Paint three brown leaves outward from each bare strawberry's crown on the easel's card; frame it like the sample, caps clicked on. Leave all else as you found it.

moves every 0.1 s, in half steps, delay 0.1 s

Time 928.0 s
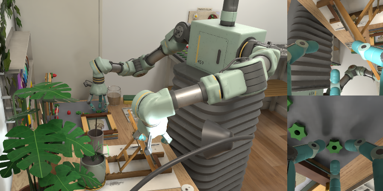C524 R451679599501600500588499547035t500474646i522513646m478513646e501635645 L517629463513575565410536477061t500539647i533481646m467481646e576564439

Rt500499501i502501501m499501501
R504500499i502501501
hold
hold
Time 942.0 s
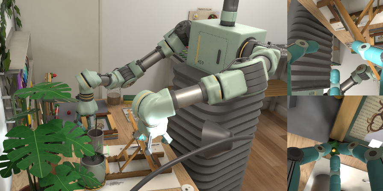C524 R447673535501600500599499511014t500484645i513507644m488507645e486628592 L517628463513574565410536477061t500539647i533481646m467481646e576564439

R503498503i491495495
hold
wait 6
Rt500505497i493496496m507496496
Rt500499499i499499499m501500499
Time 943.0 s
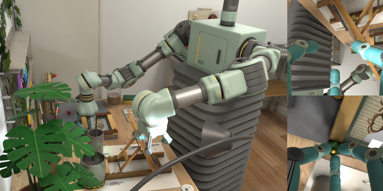C524 R447673535501600500599499511014t500484645i513507644m488507645e486629592 L517628463513574565410536477061t500539647i533481646m467481646e576564439

Rt500493501i506504501m494504501
Rt500491502i509505502m491505502
R501496503m491505502
hold
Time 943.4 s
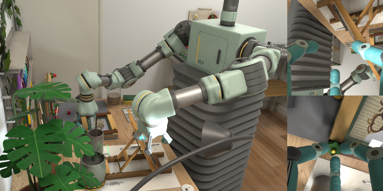C524 R447673535501600500599499511024t500479646i517510645m483510645e486629592 L517628463513574565410536477061t500539647i533481646m467481646e576564439

hold
hold
R503488503
R503472503
R496462518499508502500
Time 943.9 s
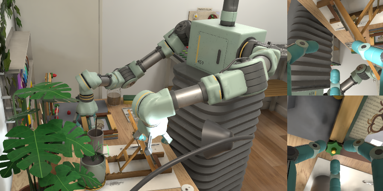C524 R447673535501600500599499511034t500475647i521512646m478513646e486629592 L517629463513574565410536477061t500539647i533481646m467481646e576564439

R485464546499524502500
R474476580497540503500e489496561
R467490603497554503500e493502580
R470496593497548503500e499504569
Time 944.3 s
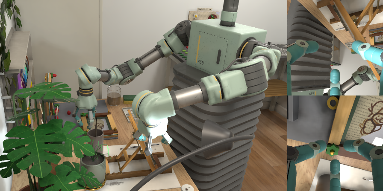C524 R445668541499600500600501499034t500475647i521512646m478513646e483626599 L517629463513574566410536477061t500539647i533481646m467481646e576564439

R481498559497530501500
hold
R501496503500502500500
hold
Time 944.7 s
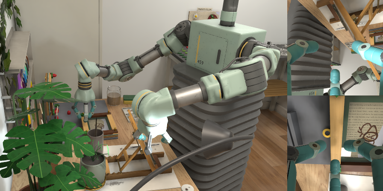C524 R440668554498600498598501478034t500475647i521512646m478513646e483627609 L517628463513575565410536477061t500539647i533481646m467481646e576564439

hold
hold
R488498542499522502500t500491500i508505500m493504500
R474500582497542503500t500483500i515509500m486508500
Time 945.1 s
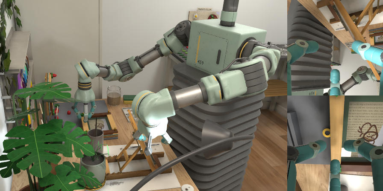C524 R441668553498600498597501478034t500475647i521512646m478513646e483627609 L517629463513574565410536477061t500539647i533481646m467481646e576564439

R461500615497560503500e506498578
R460502617497562503500m491505500e510498573
R462504610497558503500e511498563
R467510596497552503500e513498552
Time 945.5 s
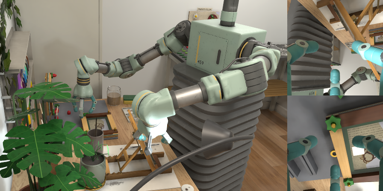C524 R435668569496600498587502450065t500459647i535520646m465520646e484627621 L517628463513574565410536477061t500539647i533481646m467481646e576564439

R477526566499534504500
R489538534499518502500
R499534510
R502516501500502500500
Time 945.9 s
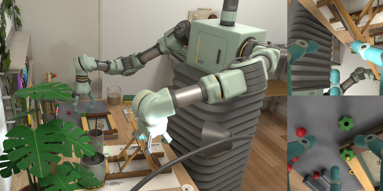C524 R430672583494600498572503431068t500458647i536521646m464521646e487627628 L517628463513575565410536477061t500539647i533481646m467481646e576564439

hold
hold
hold
hold
hold
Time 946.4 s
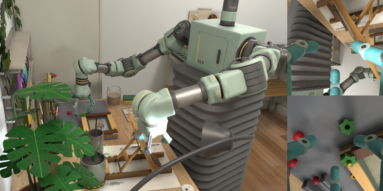C524 R429675583494600498572503430068t500458647i536521646m464521646e487628628 L517628463513574565410536477061t500539647i533481646m467481646e576564439

R503496499
hold
R503496499
R503496499
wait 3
R502506501
R502514501
R504524501
R502522501
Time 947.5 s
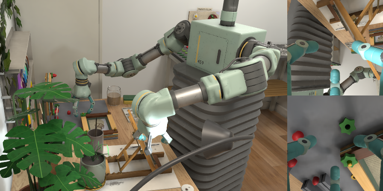C524 R429676582494600498572503430068t500458647i536521646m464521646e488629627 L517628463513574565410536477061t500539647i533481646m467481646e576564439

R498518506
R494510511
R492504518
R489498522
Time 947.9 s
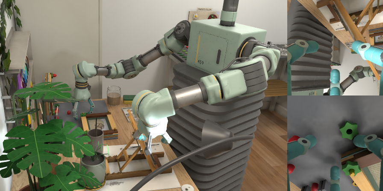C524 R429680583494600498572503430068t500458647i536521646m464521646e488630627 L517628463513574565410536477061t500539647i533481646m467481646e576564439

R488496525
R486496525
R490496518
hold
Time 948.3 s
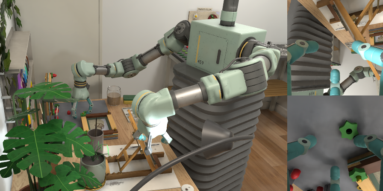C524 R426680587494600498572503430068t500458647i536521646m464521646e488629628 L517628463513575565410536477061t500539647i533481646m467481646e576564439

R504492499
R506488496
R506478496
R505472497
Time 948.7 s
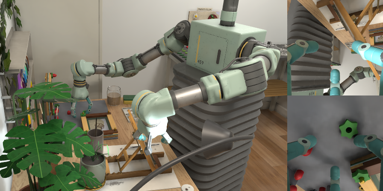C524 R426680588494600498572503430068t500458647i536521646m464521646e488629629 L517628463513574565410536477061t500539647i533481646m467481646e576564439

R504474499
hold
hold
R502496501
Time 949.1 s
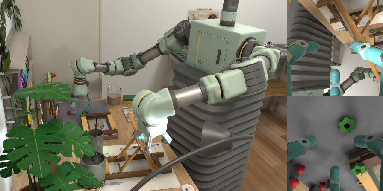C524 R426676588494600498572503430068t500458647i536521646m464521646e487627630 L517628463513574565410536477061t500539647i533481646m467481646e576564439

hold
R502494501t500504500i497498500m503498500
R504484499t500512500i490494500m510494500e497500491
R506470502500502500500t500512500i490494500m510494500e495496496
R515456511501510498500t500512500i490494500m510494500
R528452524502520494500t500502499i497499499m503499499
